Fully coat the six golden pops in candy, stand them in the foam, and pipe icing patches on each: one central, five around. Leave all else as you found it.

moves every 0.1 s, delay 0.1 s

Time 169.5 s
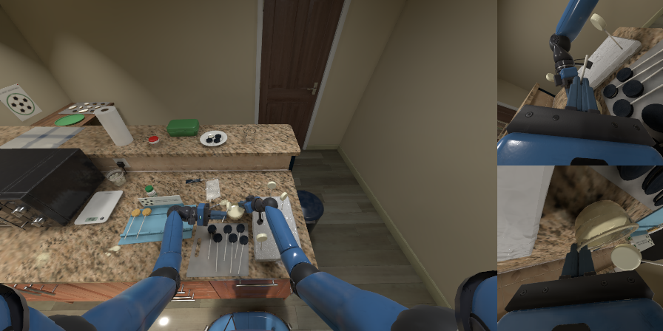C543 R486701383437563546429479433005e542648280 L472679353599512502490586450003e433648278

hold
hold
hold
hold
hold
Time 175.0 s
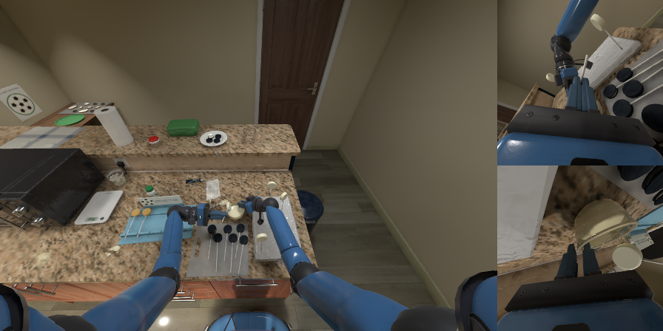C543 R487701384437563546429478433015e542648280 L472679353599512502490586450003e433648278

hold
hold
hold
hold
hold
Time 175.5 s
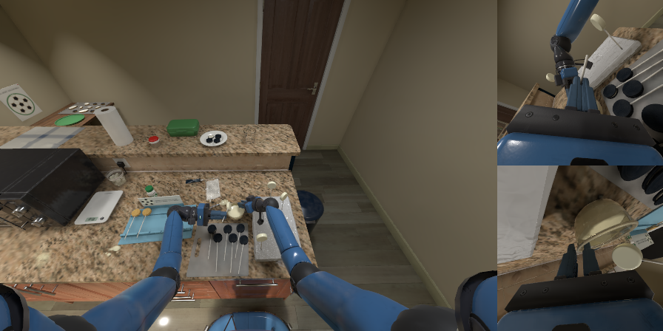C543 R487701384437563546429478433015e542648280 L472679353599512502490586450003e433648278

hold
hold
hold
hold
hold
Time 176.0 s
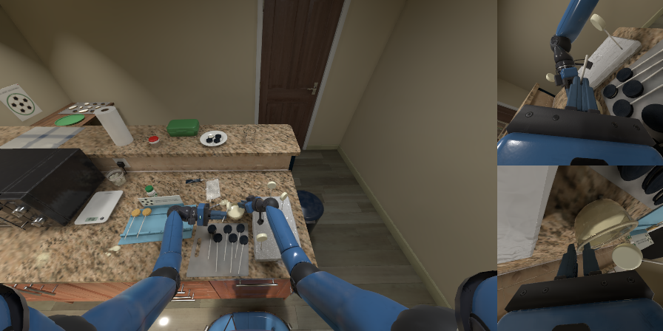C543 R487701384437563546429478433015e542648280 L472679353599512502490586450003e433648278

hold
hold
hold
hold
hold
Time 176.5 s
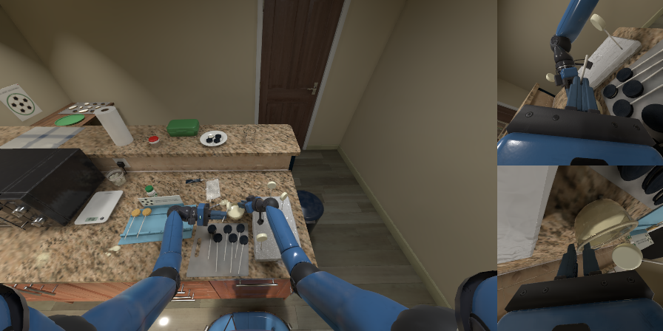C543 R487701384437563546429478433015e542648280 L472679353599512502490586450003e433648278

hold
hold
hold
hold
hold
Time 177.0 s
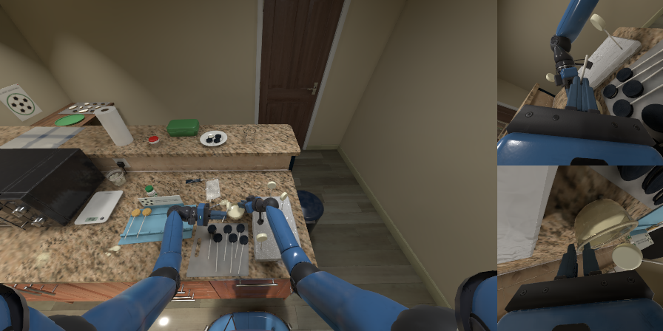C543 R487701384437563546429478433015e542648280 L472679353599512502490586450003e433648278

hold
hold
hold
hold
hold
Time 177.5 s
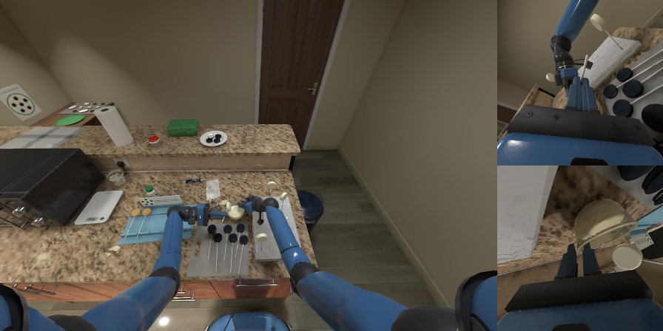C543 R487701384437563546429478433015e542648280 L472679353599512502490586450003e433648278

hold
hold
hold
hold
hold
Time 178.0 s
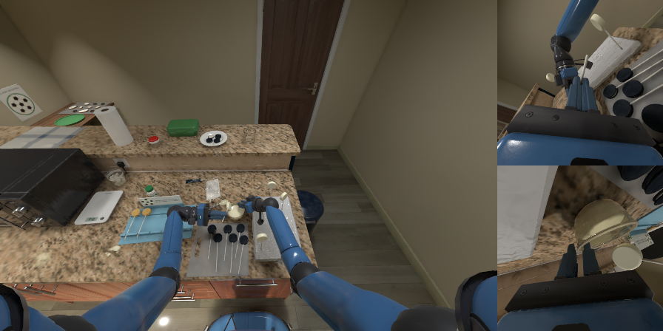C543 R487701384437563546429478433015e542648280 L472679353599512502490586450003e433648278

hold
hold
hold
hold
hold
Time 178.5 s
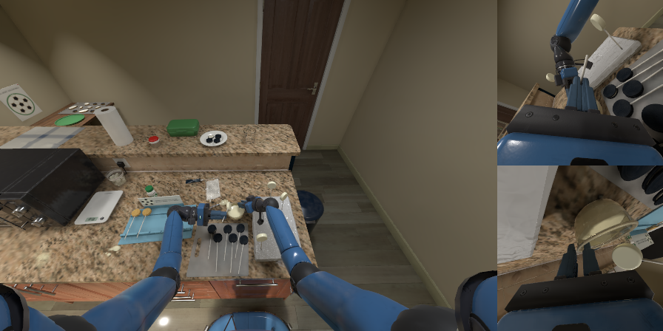C543 R487701384437563546429478433015e542648280 L472679353599512502490586450003e433648278

hold
hold
hold
hold
hold
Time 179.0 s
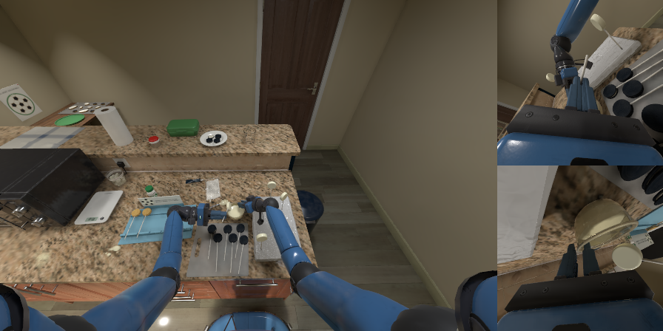C543 R487701384437563546429478433015e542648280 L472679353599512502490586450003e433648278

hold
hold
R501489502502500501500 L502497497509500498500
R505477503501501503500 L505496495518500497500
R516473498492502506500 L509500495522500496500
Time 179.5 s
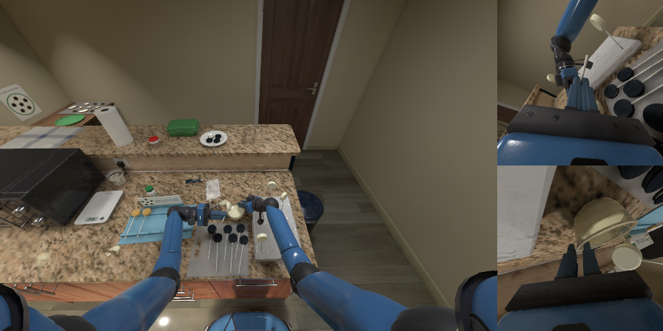C543 R487698384436561547429478433015e543648279 L472678352599510503492590458003e434649276

R527475492481502509484 L512505496524500495500
R532481489472502510500 L514507498525500496500
R530487486467501508500 L515507500522500497500
R521489482465498505500 L510505501513500499500
R509487478465494504500
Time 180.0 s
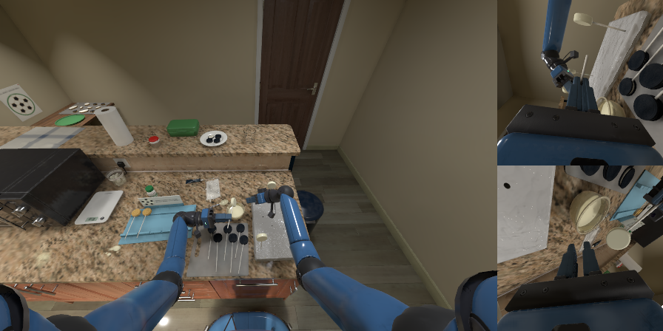C543 R500687380429565525432446450015e548646285 L478681351600501505499600496003e436649276

R494487478465493502500
R481488479465493499500
R469487479465495497500
R464487480467498495515
R466489484475499493500
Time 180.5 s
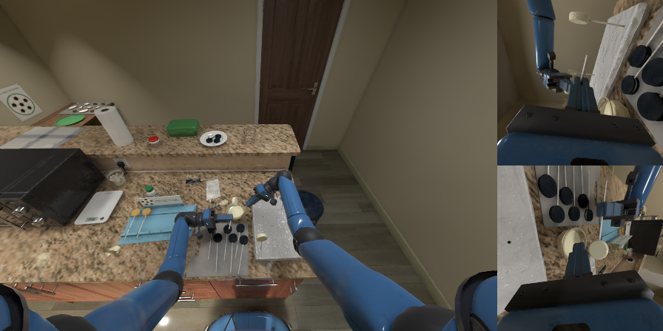C543 R492680367428563470436423493000e542629308 L479681351600501505499600500003e436649276

R472491488485499492500
R484495492493500495500
R495498497498500498500
hold
hold
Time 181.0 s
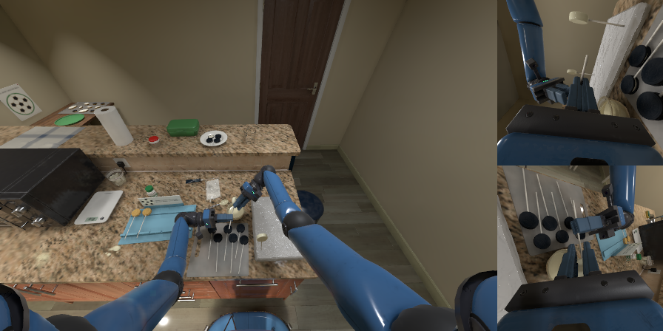C543 R483677363434561457430430508015e537623312 L479681351600501505499600500003e436649276

hold
hold
hold
hold
L500499500
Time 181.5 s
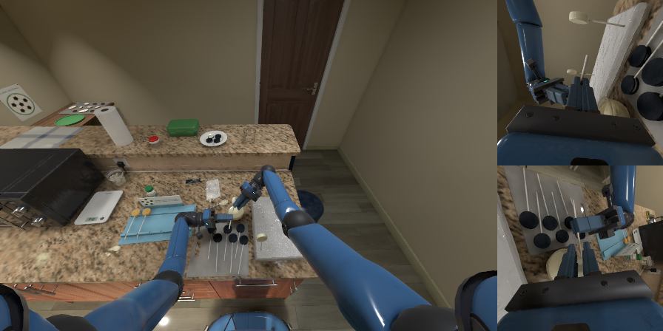C543 R483677363434561457430429508015e537623312 L479681351600501505499600500003e436649276

hold
R499501499
R494506496
R489511493500501500500
R487512491
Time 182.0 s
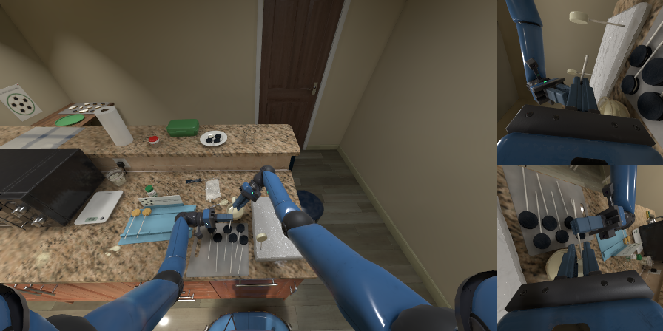C543 R481678362434561457430429508015e536624311 L479681351600501505499600500003e436649276

R487511492
R492507494
hold
hold
R501499501500500500491
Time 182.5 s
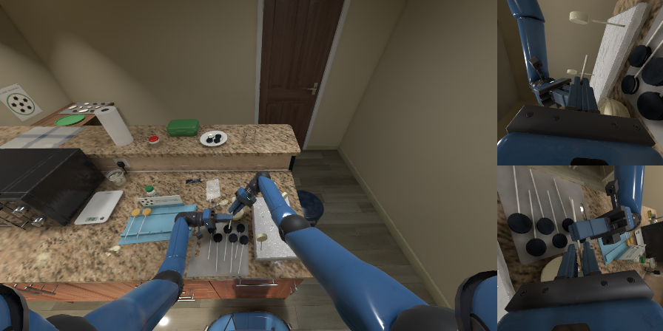C543 R476683359433561458430429509015e535625309 L479681351600501505499600500003e436649276

hold
R500500500
hold
hold
hold
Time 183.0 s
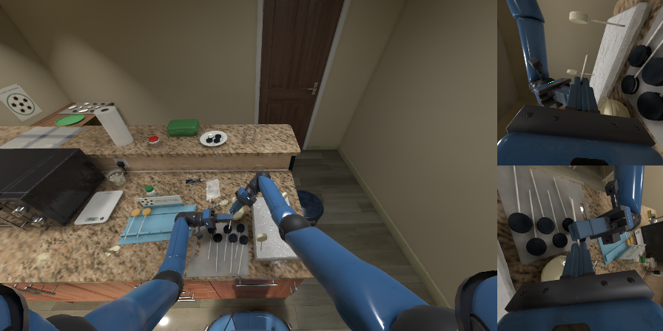C543 R477683359433561458430429509003e534625309 L479681351600501505499600500003e436649276

hold
hold
L500500500501500499500
L500499500501500499512
L500499499500500500500
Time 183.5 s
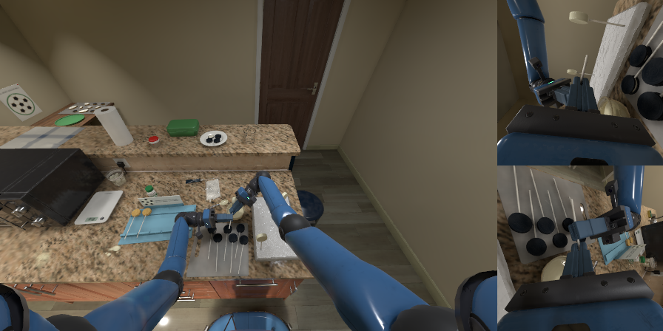C543 R477683359433561458430429509003e534625309 L479681351600501505499600500003e436649276

hold
hold
L500500500
L491500500501498500500
L477500500502494501500
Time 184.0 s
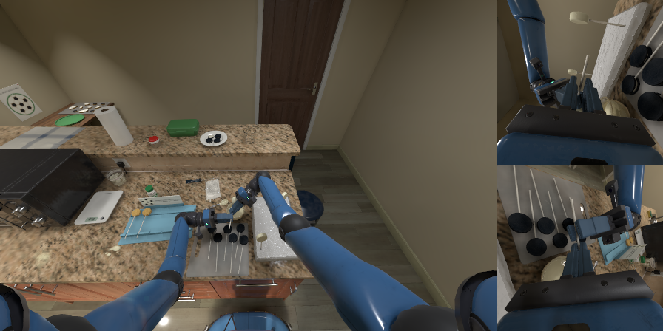C543 R477683359433561458430429509003e534625309 L479681351600501505499600500015e436649276

L461502500505491505500
L448506500508489511500
R507498499498500492500 L440509500509488517500
R518497499494501479500 L436511500509488522485
R525497501494503470500 L434513501508489526500
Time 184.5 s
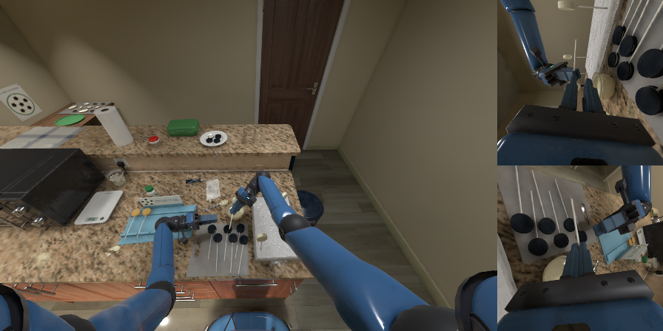C543 R479683359439566456424436511003e534624310 L453684352595518525478597511015e430652267

R526498501495505465500 L433514500506490528500
R524498501499507463500 L432515500504491531500
R523498502503509463500 L431515500502492532500
R519499503509510469500 L430514499501493533500
R514499505517510478500 L429513499499493533500
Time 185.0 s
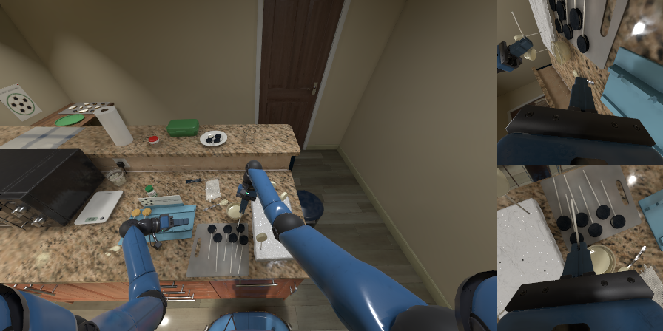C543 R492682360485590460403495525003e527625307 L416692352567561543429570512000e425652264

R511500505524510484500 L429513498498492532500
R511500506528511488500 L429512498497492531515
R513499507528514488500 L429511497496493529500
R516497507526518484500 L429510497495494526500
R518496506523521480500 L436509497494494521500
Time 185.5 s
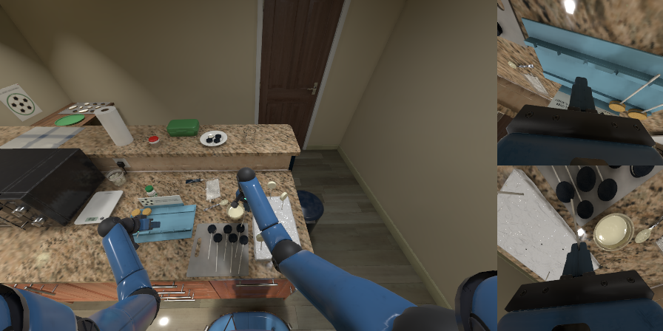C543 R498682363506600501411505545003e528639292 L380698351523586546403526499000e421650266

R520495505521522477500 L446507498495495517500
R521494505521522477500 L464505499497497511500
R523494503522521477500 L485502500
R526494502523520477500
R528494502525518477500
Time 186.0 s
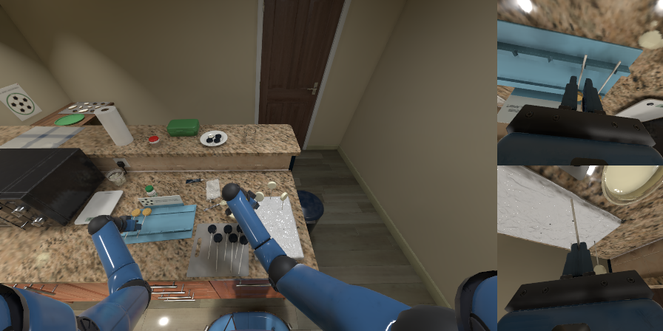C543 R510679366551581529441509580003e525642283 L357701350497591541400501492015e416647269

R523501502520513480500
R515511501510507485500
R507511500504503491500
R502506500501501496500
hold
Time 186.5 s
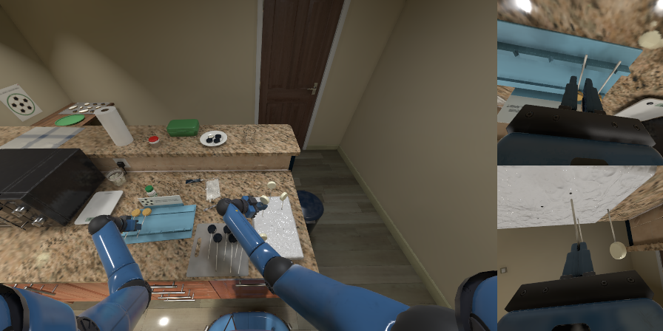C543 R520681366579550534460500592003e521641283 L357701350497591541400500492015e415647269

hold
hold
hold
hold
hold
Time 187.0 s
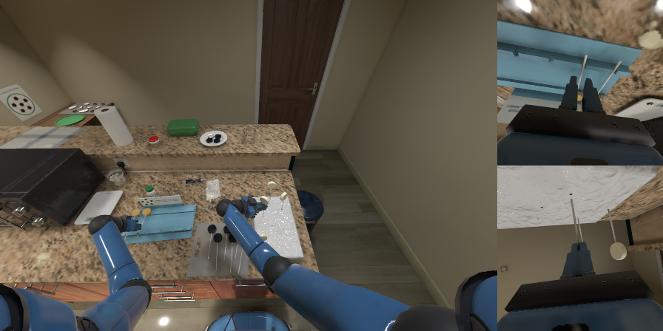C543 R520681367580550534460500592003e521641283 L357701350497591541400500492015e415647270

hold
hold
hold
hold
hold
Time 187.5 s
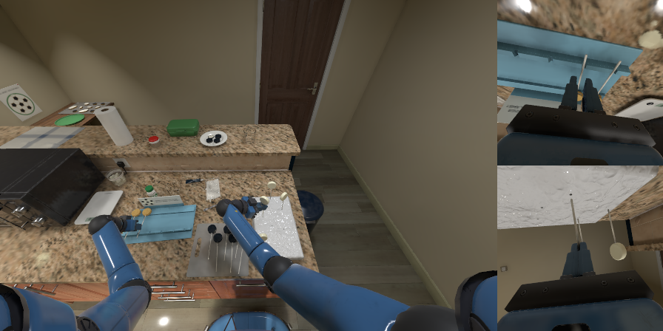C543 R520681367580550534460500592003e521641283 L357701350497591541400500492015e415647270

hold
hold
hold
hold
hold
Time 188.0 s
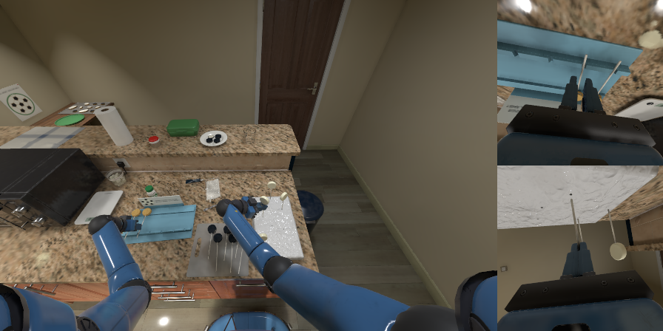C543 R520681366580550534460500592003e521641283 L357701350497591541400500492015e415647269

hold
hold
hold
hold
R500502499
